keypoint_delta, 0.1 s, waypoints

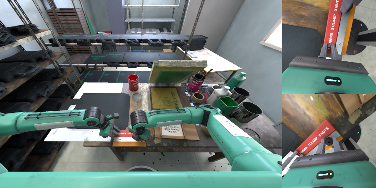R -8 588 213, 1 100 0, 85 -1 -53, 26. L -148 590 248, 42 91 1, 1 0 -100, 14. Base. Head 0 45. Camera 626, 0 71 71, 100 0 0

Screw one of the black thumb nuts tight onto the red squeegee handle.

R498500501489500510511500494 L501509500498501504498502495 B499500500 E496499
